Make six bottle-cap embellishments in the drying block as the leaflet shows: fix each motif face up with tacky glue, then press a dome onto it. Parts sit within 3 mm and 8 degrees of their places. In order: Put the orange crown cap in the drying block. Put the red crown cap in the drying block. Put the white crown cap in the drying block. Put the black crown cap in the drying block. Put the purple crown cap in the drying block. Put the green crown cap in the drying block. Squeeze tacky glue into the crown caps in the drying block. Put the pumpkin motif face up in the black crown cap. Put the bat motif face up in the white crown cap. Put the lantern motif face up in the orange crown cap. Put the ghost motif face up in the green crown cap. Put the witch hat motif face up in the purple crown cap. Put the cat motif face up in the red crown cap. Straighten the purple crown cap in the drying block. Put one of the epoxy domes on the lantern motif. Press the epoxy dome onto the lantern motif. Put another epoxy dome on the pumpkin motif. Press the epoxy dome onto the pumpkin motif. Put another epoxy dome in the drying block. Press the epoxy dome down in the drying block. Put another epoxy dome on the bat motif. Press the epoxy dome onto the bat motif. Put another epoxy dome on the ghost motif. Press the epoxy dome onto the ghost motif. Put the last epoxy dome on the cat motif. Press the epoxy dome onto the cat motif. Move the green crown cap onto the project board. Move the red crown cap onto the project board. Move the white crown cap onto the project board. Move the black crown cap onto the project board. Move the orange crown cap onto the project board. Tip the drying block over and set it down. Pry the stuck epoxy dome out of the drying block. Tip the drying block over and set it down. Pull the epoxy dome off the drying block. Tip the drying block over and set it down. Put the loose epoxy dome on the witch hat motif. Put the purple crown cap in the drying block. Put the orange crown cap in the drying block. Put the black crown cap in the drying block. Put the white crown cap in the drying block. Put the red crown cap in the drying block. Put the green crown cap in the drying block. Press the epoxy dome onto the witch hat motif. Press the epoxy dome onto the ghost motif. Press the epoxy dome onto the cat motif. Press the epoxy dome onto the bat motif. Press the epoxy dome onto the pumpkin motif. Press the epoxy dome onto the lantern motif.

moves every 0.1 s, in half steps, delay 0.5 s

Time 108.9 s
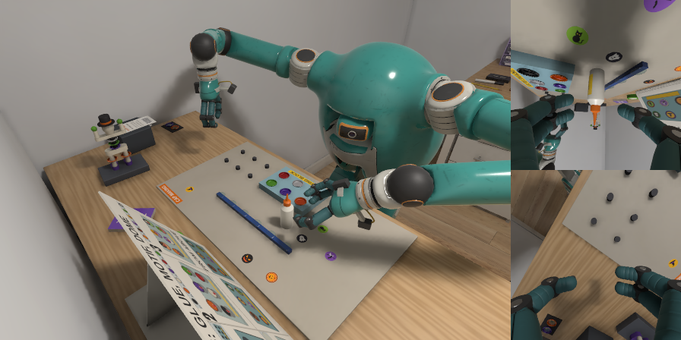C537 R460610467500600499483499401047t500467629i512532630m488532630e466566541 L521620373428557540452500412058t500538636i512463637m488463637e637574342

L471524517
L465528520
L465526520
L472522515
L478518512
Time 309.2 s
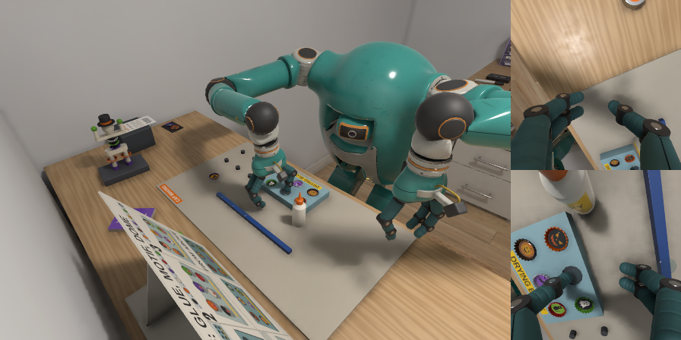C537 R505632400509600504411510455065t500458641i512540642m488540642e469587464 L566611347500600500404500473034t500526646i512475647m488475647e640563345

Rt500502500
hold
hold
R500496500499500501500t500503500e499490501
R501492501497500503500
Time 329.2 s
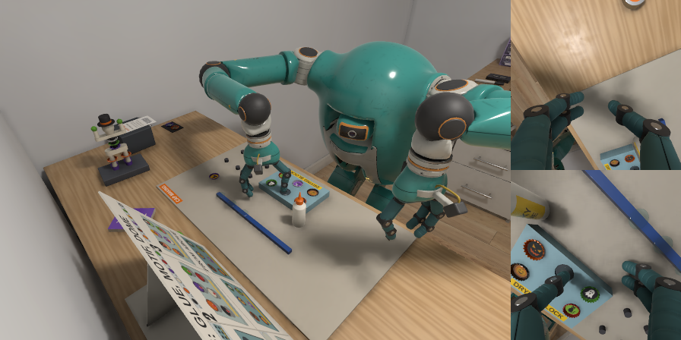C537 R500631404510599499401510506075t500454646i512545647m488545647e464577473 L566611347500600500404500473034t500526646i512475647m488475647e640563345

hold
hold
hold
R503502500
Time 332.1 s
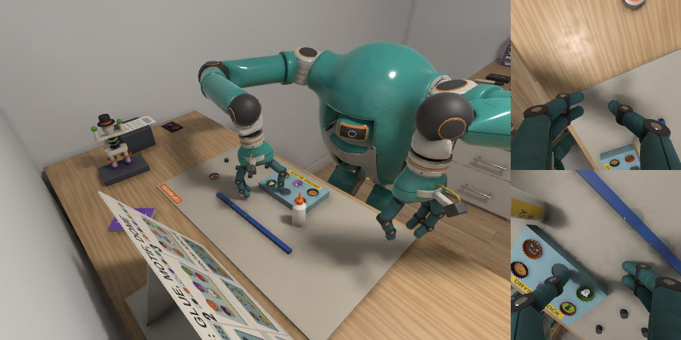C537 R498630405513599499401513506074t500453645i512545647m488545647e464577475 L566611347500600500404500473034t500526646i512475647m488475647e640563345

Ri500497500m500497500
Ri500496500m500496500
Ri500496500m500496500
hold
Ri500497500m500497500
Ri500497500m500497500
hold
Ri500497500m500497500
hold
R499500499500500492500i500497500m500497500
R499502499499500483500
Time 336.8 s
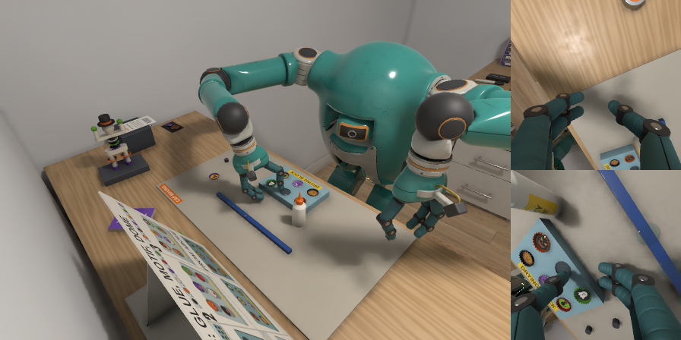C537 R498631402526596503404526487041t500453645i512511647m488511647e464582473 L566611347500600500404500473034t500526646i512475647m488475647e640563345

hold
hold
R503500500
hold
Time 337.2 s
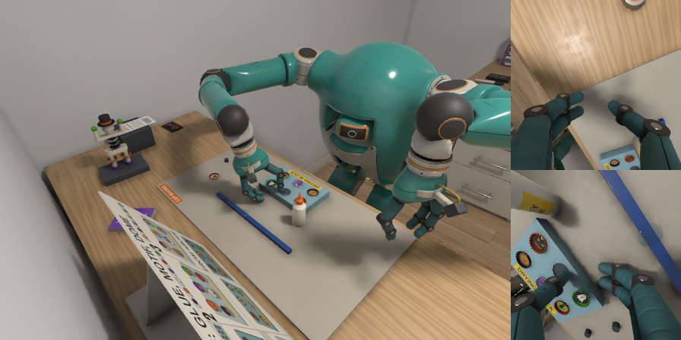C537 R498633402526596503404526488041t500453645i512511647m488511647e464583473 L566611347500600500404500473034t500526646i512475647m488475647e640563345

R503502500
R503502500
R503500500
R504500498
R504502498
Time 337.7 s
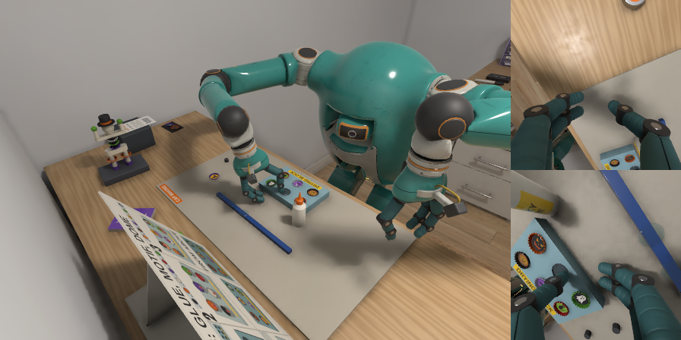C537 R499633402526596503404526487041t500453645i512511647m488511647e464583473 L566611347500600500404500473034t500526646i512475647m488475647e640563345

R503502500
hold
hold
hold
R503500500
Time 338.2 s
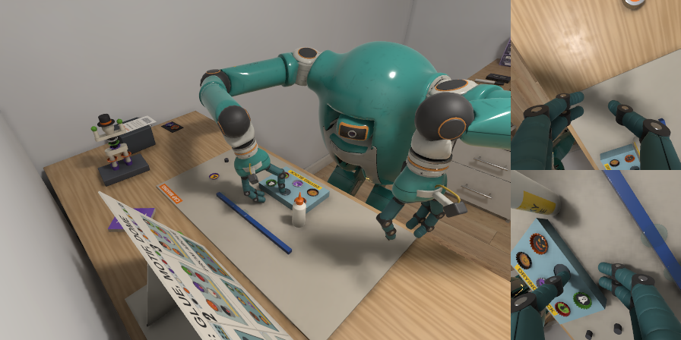C537 R499633402526596503404526487041t500453645i512511647m488511647e465583472 L566611347500600500404500473034t500526646i512475647m488475647e640563345

hold
R503500500
R503502500
R504502498
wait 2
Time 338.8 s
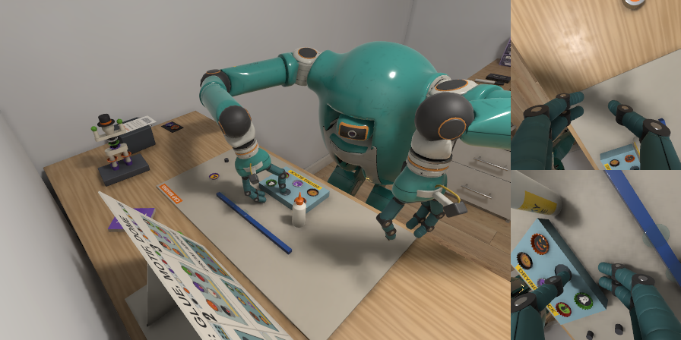C537 R500633402526596503404527488041t500453645i512511647m488511647e465583472 L566611347500600500404500473034t500526646i512475647m488475647e640563345

hold
hold
R501494501
R501488501
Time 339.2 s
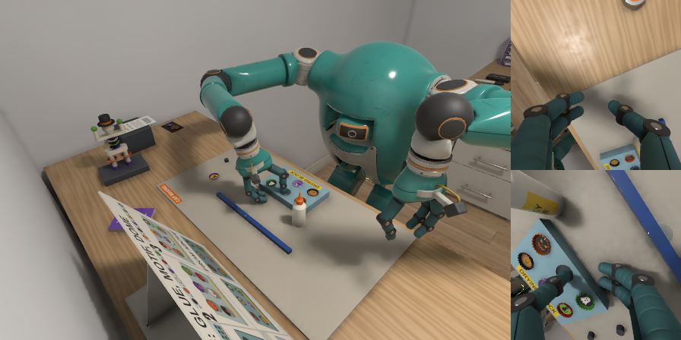C537 R500633402526596503404527487041t500453645i512511647m488511647e465583472 L566611347500600500404500473034t500526646i512475647m488475647e640563345

R500482500
R499480499
R499486499
R500496500
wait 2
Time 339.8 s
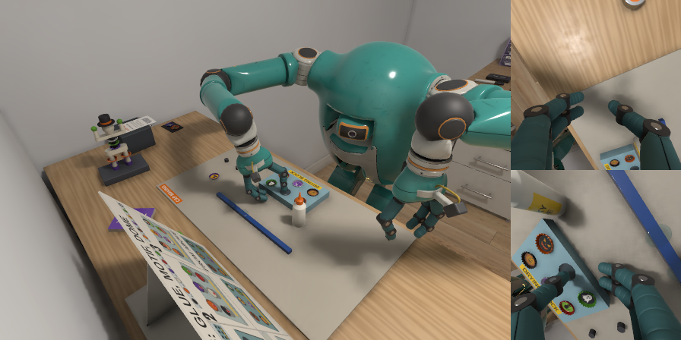C537 R501631402526596503404526487041t500453645i512511647m488511647e465582472 L566611347500600500404500473034t500526646i512475647m488475647e640563345

R501490501502500504500t500505495i500529495m500529495
R504482501500502508500t500504500i500530500m500530500
R507486501499506516500t500504497i500525496m500525496
R509496503501508520500t500503499i500511500m500511500
R510500504501510523500t500506498i500501499m500501499
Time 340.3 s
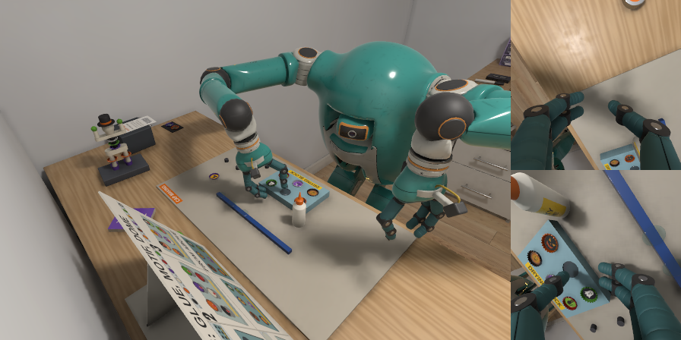C537 R501629402526596503404526487041t500453645i512511647m488511647e465581472 L566611347500600500404500473034t500526646i512475647m488475647e640563345

R511500505499510524500t500501500i500501500m500501500e508474488
R511498505499512524500t500503500i500498499m500498499e511472485
R510498504499512524500t500498500i500502500m500502500e512476484
R510500504499510524500t500502499i500499500m500499500
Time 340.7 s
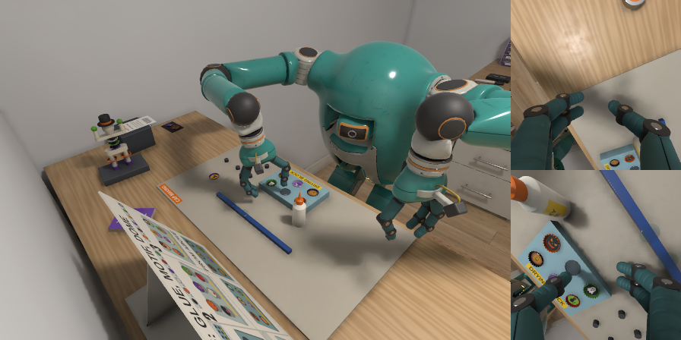C537 R502627403516599503402516491064t500458643i512539644m488539644e466577470 L566611347500600500404500473034t500526646i512475647m488475647e640563345

R510502504498508523500t500503499i500499500m500499500
R509500503498506517500t500503499
R504500501499504510500
R501500501
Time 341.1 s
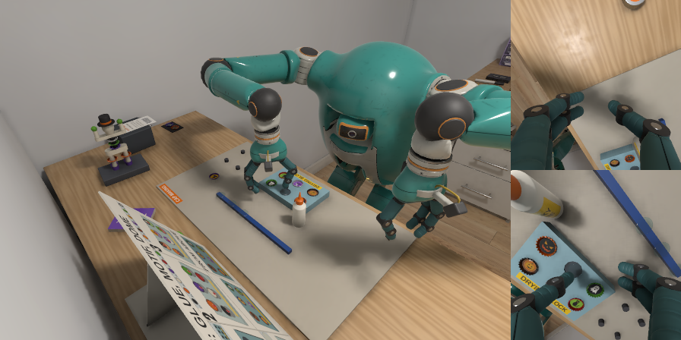C537 R503627403500600502400500499060t500461642i512539644m488539644e467573468 L566611347500600500404500473034t500526646i512475647m488475647e640563345

hold
hold
Rt500495500i500502498m500502498
hold
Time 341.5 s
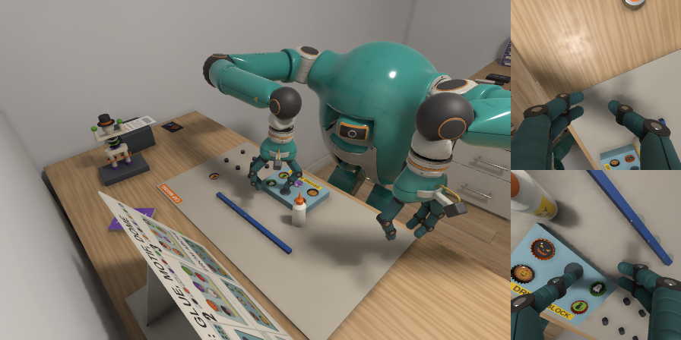C537 R505627404485599501401485505058t500463641i512538644m488538644e470569464 L566611347500600500404500473034t500526646i512475647m488475647e640562345

hold
hold
Ri500501500m500501500
hold
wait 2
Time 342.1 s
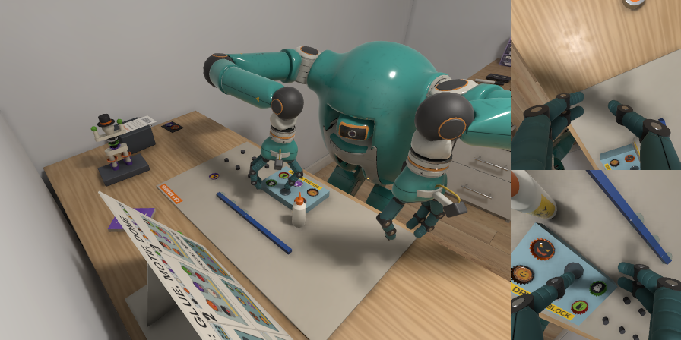C537 R505627404485599501401485505063t500459641i512540642m488540642e470569464 L566611347500600500404500473034t500526646i512475647m488475647e640562345

hold
hold
R500504500
R500508500
R500510500
R500506500
R500504500
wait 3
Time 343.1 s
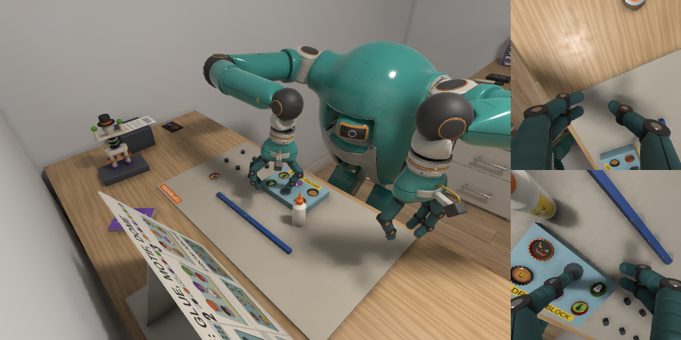C537 R505628404485599501401485505064t500459641i512540642m488540642e470570464 L566611347500600500404500473034t500526646i512475647m488475647e640562345

hold
R501500499499502501500
hold
hold
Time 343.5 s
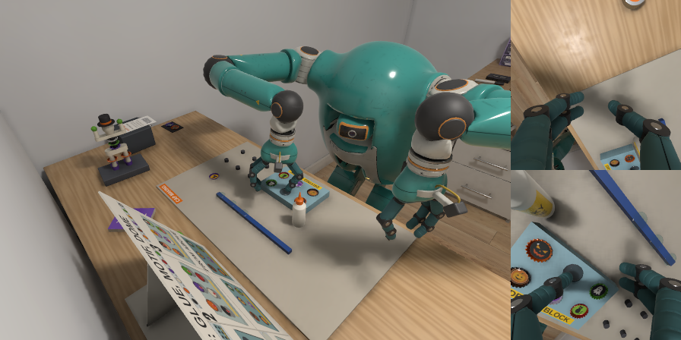C537 R505629404485599501401485505064t500459641i512540642m488540642e470570464 L566611347500600500404500473034t500526646i512475647m488475647e640562345

hold
hold
R500502500
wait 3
R500502500
hold
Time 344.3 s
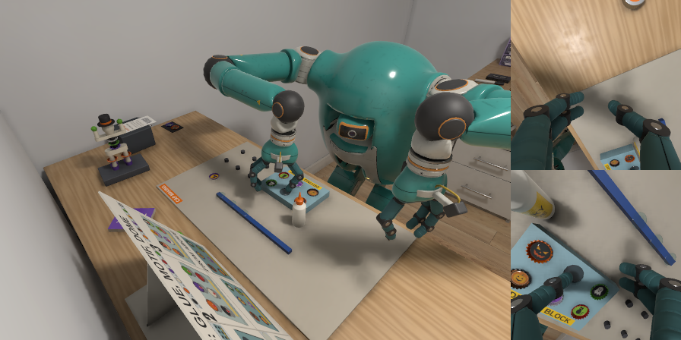C537 R505629404484599501401484506064t500459641i512540642m488540642e470570464 L566611347500600500404500473034t500526646i512475647m488475647e640562345

hold
hold
hold
hold
R500502500
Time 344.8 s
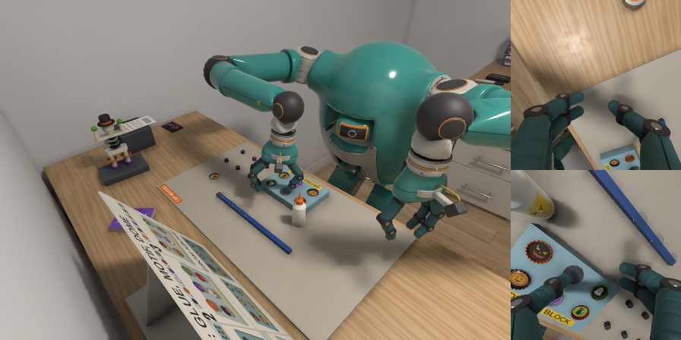C537 R505629404484599501401484506064t500459641i512540642m488540642e470570464 L566611347500600500404500473034t500526646i512475647m488475647e640562345

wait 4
R499500501
hold
hold
hold
R499500499t500499500
R497500500
hold
hold
hold
Rt500500499
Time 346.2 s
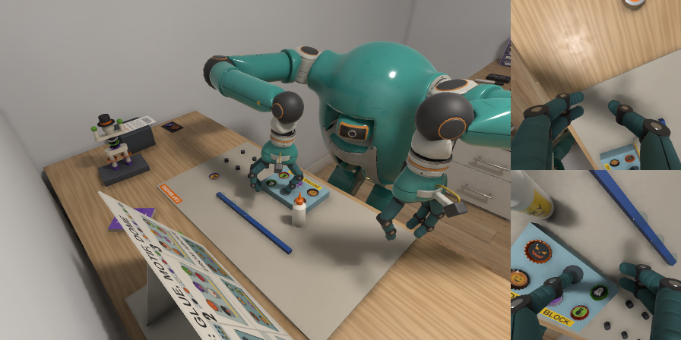C537 R505629404484599501401484506064t500459641i512540642m488540642e470571464 L566611347500600500404500473034t500526646i512475647m488475647e640562345

R497500500t500501499
hold
Rt500501500
hold
Rt500501501
hold
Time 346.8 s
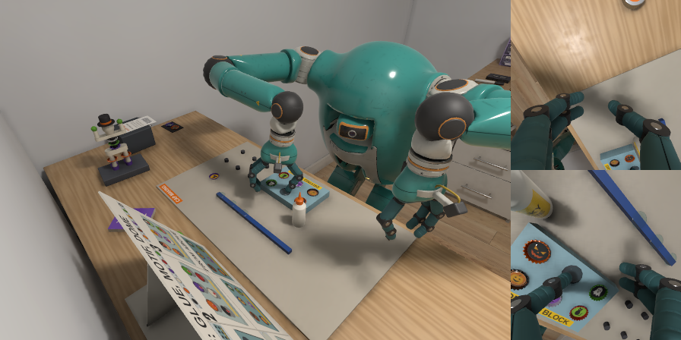C537 R504629404484599501401484506065t500457640i512540642m488540642e470571464 L566611347500600500404500473034t500526646i512475647m488475647e640562345

hold
R497502500
hold
hold
Rt500502500
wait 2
R500500500
R503494500
R500486500t500503500
R497478500t500501500
R497466500t500499500
R499460499
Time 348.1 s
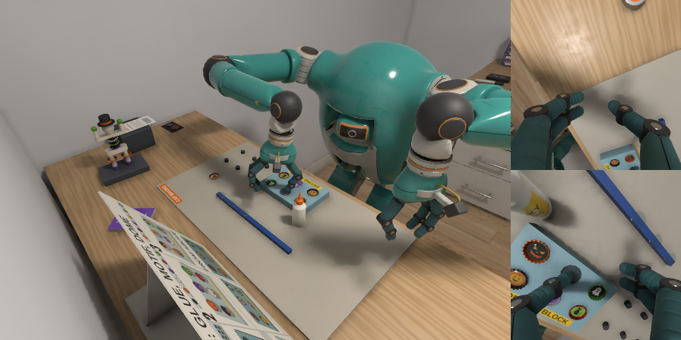C537 R504629404485599501401485506065t500458641i512540642m488540642e470571465 L566611347500600500404500473034t500526646i512475647m488475647e640562345

R500472500
R500490500
hold
hold
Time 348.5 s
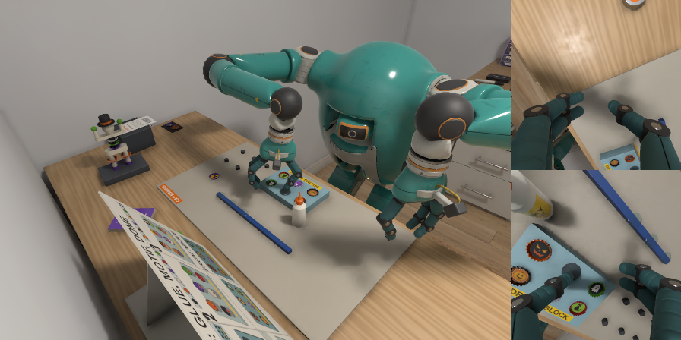C537 R504626404484599501401484506063t500460641i512540642m488540642e470568465 L566611347500600500404500473034t500526646i512475647m488475647e640562345

Rt500504502i500499501m500499501
Rt500521506i500492507m500492507
Rt500542506i500482512m500482512
Rt500559497i500478512m500478512
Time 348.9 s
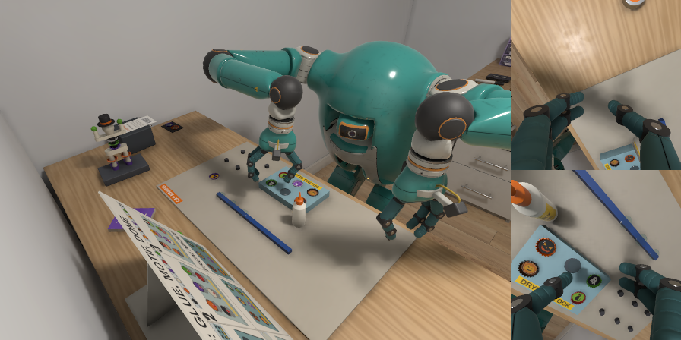C537 R504621404484599501401484506064t500459641i512540642m488540642e470566465 L566611347500600500404500473034t500526646i512475647m488475647e640562345

Rt500562484i500476507m500476507
Ri500483502m500483502
Ri500490500m500490500
Ri500491499m500491499
Rt500514490i500491499m500491499
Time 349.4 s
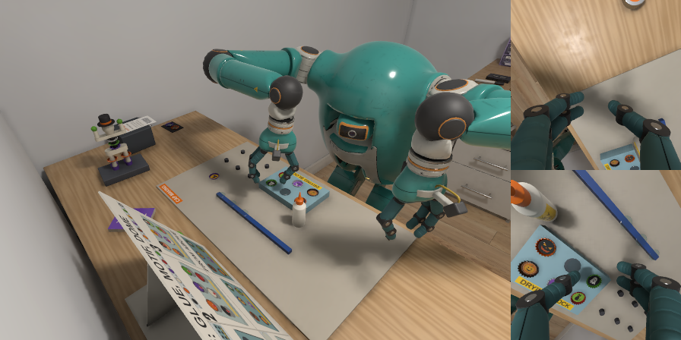C537 R504621404484599501401484506042t500476647i512536649m488536649e470566465 L566611347500600500404500473034t500526646i512475647m488475647e640562345

R503500500497500500500
R508500500494500500500t500513490i500491500m500491500
R517502499490502499500
R527504498483502498500
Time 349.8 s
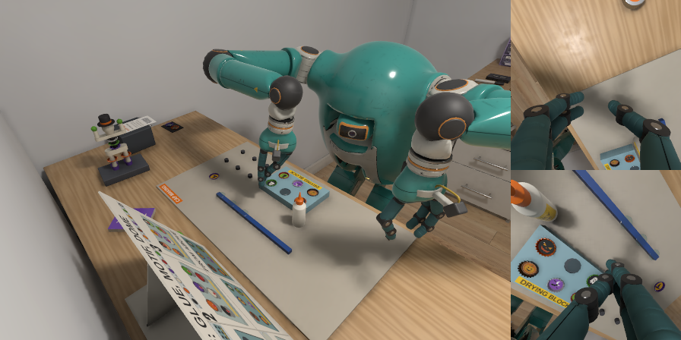C537 R504621404484599501401484506000t500522643i512524657m488524657e470566465 L566611347500600500404500473034t500526646i512475647m488475647e640562345

R535504497477502498500t500514488i500493500m500493499
R538504497474504498500i500495500m500495500e495498509
R541504497474504498500i500492499m500495500
R541504497476504499500m500492499
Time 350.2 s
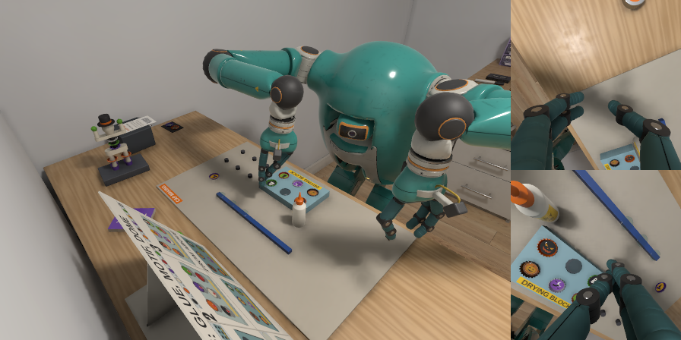C537 R505621404484599498401484507000t500522643i512525658m488525658e470567466 L566611347500600500404500473034t500526646i512475647m488475647e640562345

R539504496474502498500t500514488i500491499m500490499
R537506499476502497500i500489499m500488499
R531504499480502498500t500519483i500489499m500487499
R521504498487502499500t500518483i500490499
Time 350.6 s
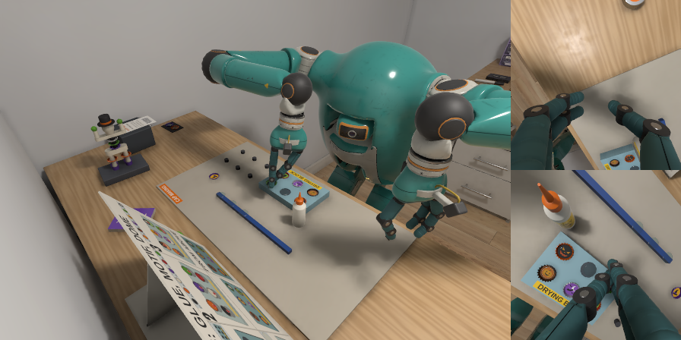C537 R513622403485597481401487511000t500521643i512526658m488526658e469567467 L566611347500600500404500473034t500526646i512475647m488475647e640563345

R513506498493500499500t500515486i500492499m500490499
R504510498t500518482i500492499m500490499
R500512500t500515486m500491499
R499510501i500492499
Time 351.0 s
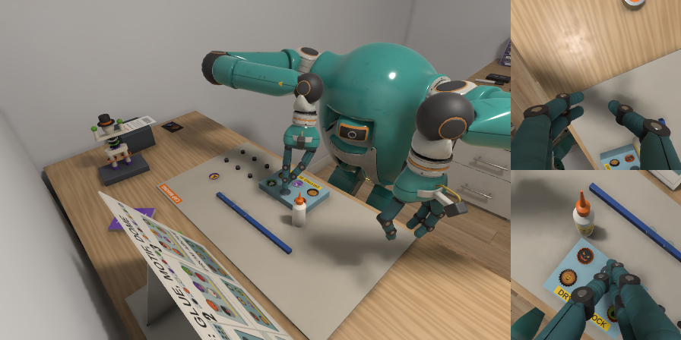C537 R521623402486593466402490515000t500521643i512524658m488524658e469568467 L566611347500600500404500473034t500526646i512475647m488475647e640563345

R500508500t500514486i500491499m500490499
Rm500490499
Rt500514486i500490499
Rt500515486i500492499
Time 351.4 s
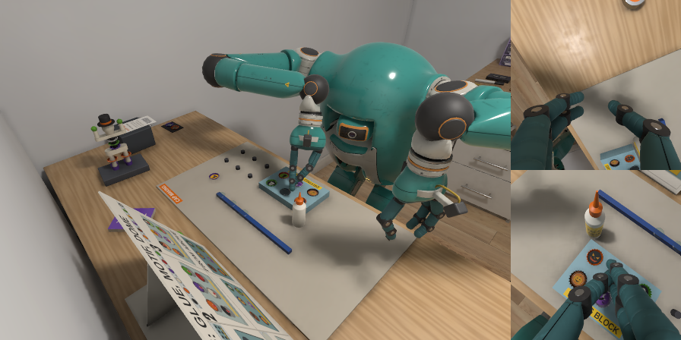C537 R524624402486590460402492516000t500521641i512524658m488524658e469570466 L566611347500600500404500473034t500526646i512475647m488475647e640563345

Rt500515485i500493499m500492499
Ri500495500
Rt500515485i500494499
Rt500515485i500493499
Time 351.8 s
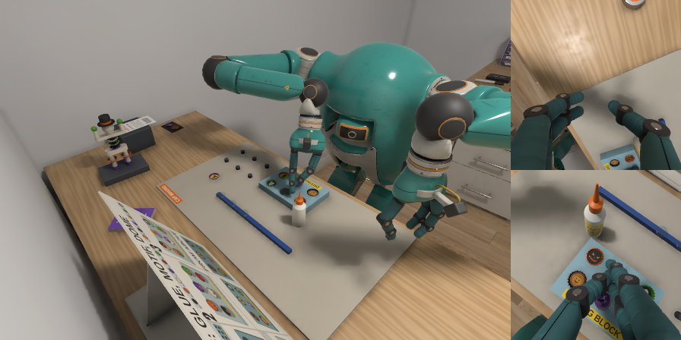C537 R524626402486590460402492516000t500519641i512523658m488523658e469571465 L566611347500600500404500473034t500526646i512475647m488475647e640563345

Rt500515484i500494499
R499502501t500515485i500493499
R499504501t500517484
R499504501t500517485m500494499
Rt500517485
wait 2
R500502500
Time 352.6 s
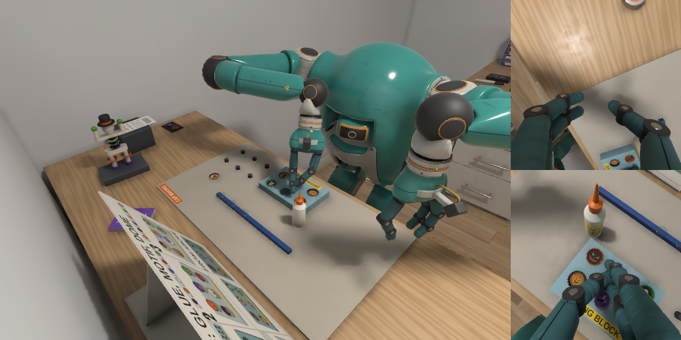C537 R524626402486590460402492516000t500518640i512521657m488521658e469571466 L566611347500600500404500473034t500526646i512475647m488475647e640563345

hold
R500502500
Rt500515486
Rt500516485
Rt500515487
hold
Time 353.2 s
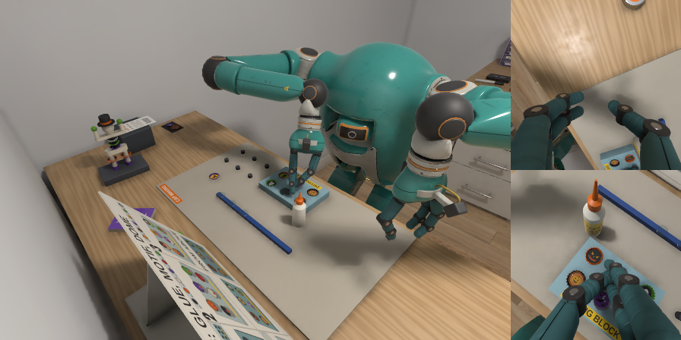C537 R523626402486590460402492516000t500518641i512521657m488521658e469571466 L566611347500600500404500473034t500526646i512475647m488475647e640563345

R500502500t500514488
hold
Rt500515487
Rt500514488
Rt500515488
Rt500515487
hold
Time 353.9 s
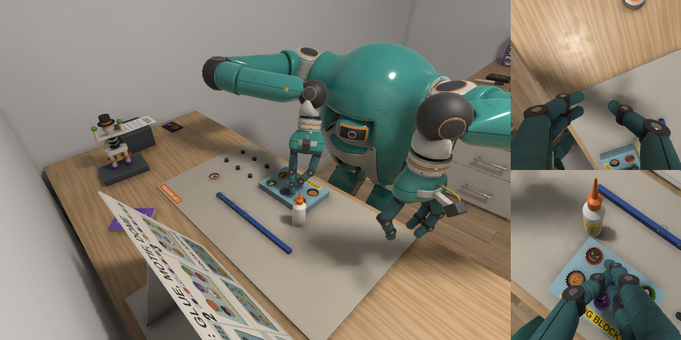C537 R523627402486590460402492516000t500518641i512521657m488521658e469572466 L566611347500600500404500473034t500526646i512475647m488475647e640563345

R500502500
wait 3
R500502500t500515486
Rt500515487
Rt500516486
R500502500t500515487
hold
hold
Rt500516486
R499500499t500515487
Rt500516486
Rt500515487
Rt500516486
Rt500515487
Rt500516486
R497500500t500515486
Rt500516486
Rt500515487
hold
hold
R497500500
Rt500515488
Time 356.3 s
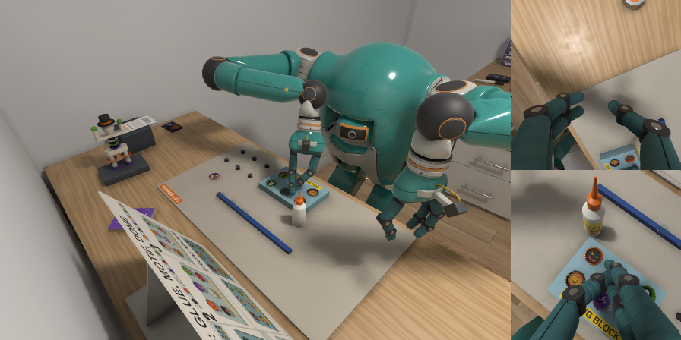C537 R523627402486590460402492516000t500518641i512521657m488521658e469572466 L566611347500600500404500473034t500526646i512475647m488475647e640563345

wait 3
R497500500
Rt500515487
hold
hold
Rt500519484
R497500500t500515487
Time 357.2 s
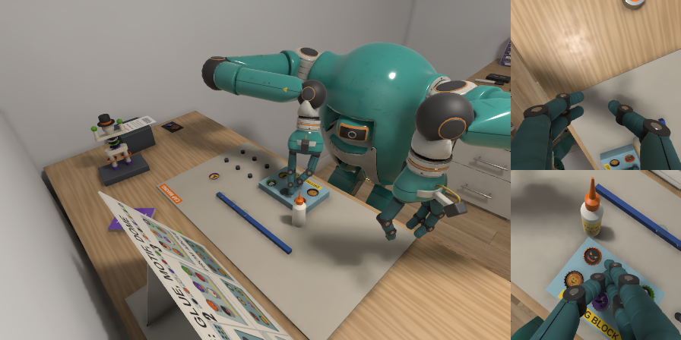C537 R523627402486590460402492516000t500518641i512521657m488521658e468572466 L566611347500600500404500473034t500526646i512475647m488475647e640563345

Rt500517485
Rt500515487
Rt500515486
Rt500515487
Rt500515486
R500496500t500515487
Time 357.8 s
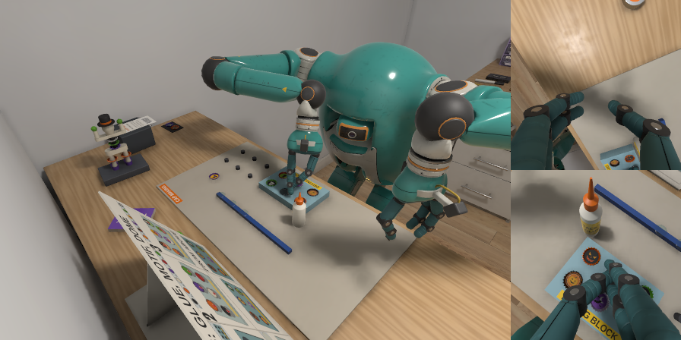C537 R522627402486590460402492516000t500519641i512521657m488521658e468572467 L566611347500600500404500473034t500526646i512475647m488475647e640563345

R503492500t500515486
R511494500
R520498499
R516500498t500515487
R507502498
Rt500515488
